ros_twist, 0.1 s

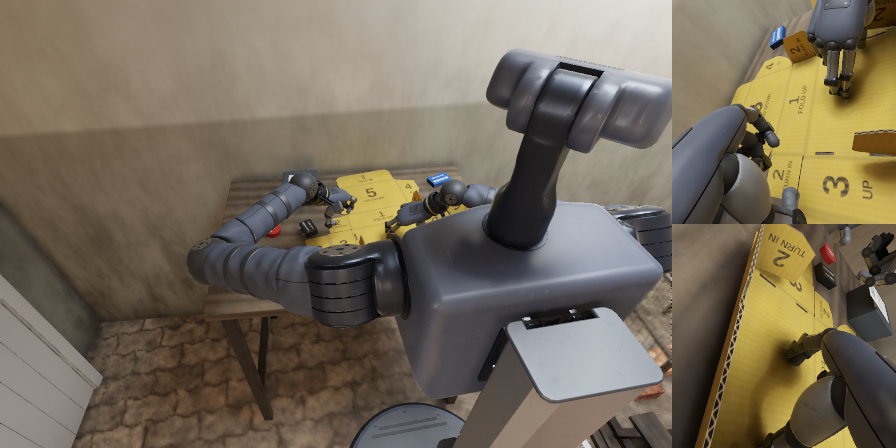R 529 -42 15, 21 -4 -98, 23 97 1, 90, tips 9 -5 124, 20 102 124, 6 98 125, -10 41 64, -22 40 58. L 558 157 89, 5 -5 -100, -61 79 -7, 29, tips 16 -16 107, 16 -77 107, 6 -44 74, -10 -40 66, -21 -39 60. Base. Camera -278 274 873, 72 -9 -69, -16 -99 -4

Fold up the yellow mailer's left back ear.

right_twist: {linear: {x: 0.000, y: 0.000, z: 0.000}, angular: {x: 0.00, y: 0.00, z: 0.00}}
right_gripper: {position: 0.088}
right_thumb: {thumb_x: 0.000, thumb_y: 0.000, thumb_z: 0.000}
right_index: {index_x: 0.000, index_y: 0.000, index_z: 0.000}
right_middle: {middle_x: 0.000, middle_y: 0.000, middle_z: 0.000}
right_ring: {ring_x: 0.000, ring_y: 0.000, ring_z: 0.000}
right_little: {little_x: 0.000, little_y: 0.000, little_z: 0.000}
left_twist: {linear: {x: 0.084, y: 0.067, z: -0.003}, angular: {x: 0.01, y: 0.00, z: -0.72}}
left_gripper: {position: 0.029}
left_thumb: {thumb_x: 0.000, thumb_y: 0.000, thumb_z: 0.000}
left_index: {index_x: 0.000, index_y: 0.000, index_z: 0.000}
left_middle: {middle_x: 0.000, middle_y: 0.000, middle_z: 0.000}
left_ring: {ring_x: 0.000, ring_y: 0.000, ring_z: 0.000}
left_little: {little_x: 0.000, little_y: 0.000, little_z: 0.000}
cmd_vel: {linear: {x: 0.000, y: 0.000}, angular: {z: 0.00}}
